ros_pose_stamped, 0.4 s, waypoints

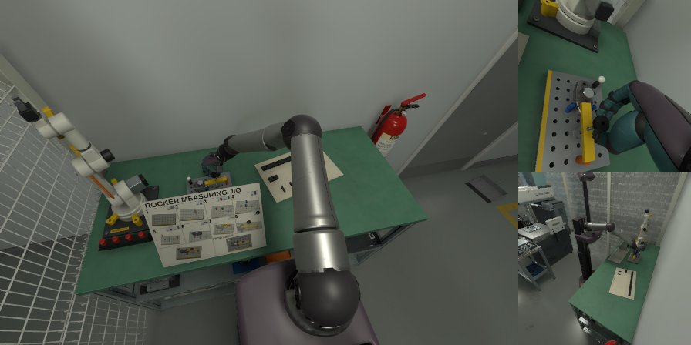R 651 226 117, 0 0 -100, 43 90 0, 19, tips 15 29 124, 24 62 125, 6 63 125, -10 43 56, -22 42 51. Base. Head -11 53. Camera 17 140 927, 59 -12 -80, -20 -98 0
pose: {position: {x: 0.6505, y: 0.2261, z: 0.1170}, orientation: {x: -0.219, y: -0.976, z: 0.000, w: 0.001}}
gripper: {position: 0.0189}
thumb: {thumb_x: 0.0155, thumb_y: 0.0288, thumb_z: 0.1241}
index: {index_x: 0.0235, index_y: 0.0620, index_z: 0.1253}
middle: {middle_x: 0.0062, middle_y: 0.0633, middle_z: 0.1254}
ring: {ring_x: -0.0102, ring_y: 0.0433, ring_z: 0.0557}
little: {little_x: -0.0218, little_y: 0.0419, little_z: 0.0507}
base: {forward: 0.0000, left: 0.0000, turn_left: 0.000}
head: {pan: -0.200, tilt: 0.920}

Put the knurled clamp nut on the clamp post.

pose: {position: {x: 0.6501, y: 0.2242, z: 0.1170}, orientation: {x: -0.219, y: -0.976, z: 0.000, w: 0.001}}
gripper: {position: 0.0039}
thumb: {thumb_x: 0.0144, thumb_y: 0.0398, thumb_z: 0.1211}
index: {index_x: 0.0228, index_y: 0.0584, index_z: 0.1243}
middle: {middle_x: 0.0060, middle_y: 0.0565, middle_z: 0.1226}
ring: {ring_x: -0.0102, ring_y: 0.0431, ring_z: 0.0556}
little: {little_x: -0.0211, little_y: 0.0411, little_z: 0.0515}
